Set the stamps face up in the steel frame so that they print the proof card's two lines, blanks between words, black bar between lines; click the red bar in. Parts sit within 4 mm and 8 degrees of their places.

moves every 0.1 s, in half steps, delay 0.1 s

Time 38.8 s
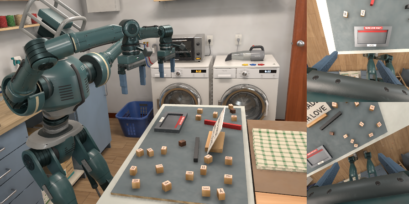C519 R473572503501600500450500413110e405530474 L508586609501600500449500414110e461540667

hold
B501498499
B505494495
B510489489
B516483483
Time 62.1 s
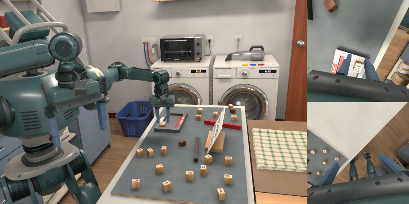C519 R448572407501600500424500435110e373531402 L499630554500600499402500518036e443579608

L500492376501474502500
L499494372500474500500e624496445
L497494373500474500500e622500433
L500496374500474500500
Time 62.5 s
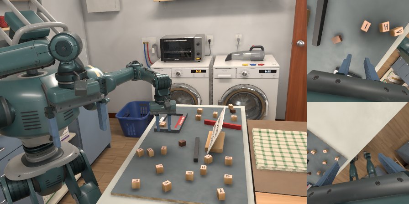C519 R448572407501600500424500435110e373531402 L499629528500600500400500500036e467577600

L502498375500474500500
L500500374500474500500
L500502374500474500500
L500504374500474500500
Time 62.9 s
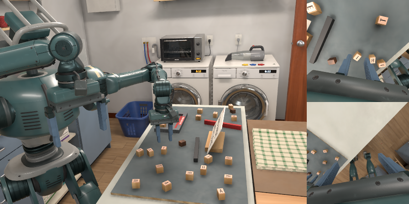C519 R448572407501600500424500435110e373531403 L498628502500600500402500482036e491576580

L500506374500474500500e562496376
Re500496500 L500508376500476500500e549492375
L500510376499476498500
L501510378499476498500
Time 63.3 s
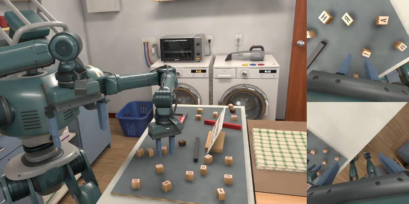C519 R448572407500600500424500435110e373531402 L498630476500600501407500464036e505575554

L501510384499476498500
L502510403499480498500
L502508426499486498500
L503504456498492501500
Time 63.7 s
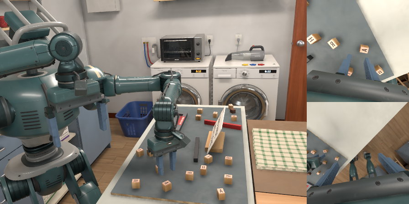C519 R448572407501600500424500435110e373531403 L498632453500600501413501450036e508576530

L500500478498496501500
L502500493
L501500497
hold
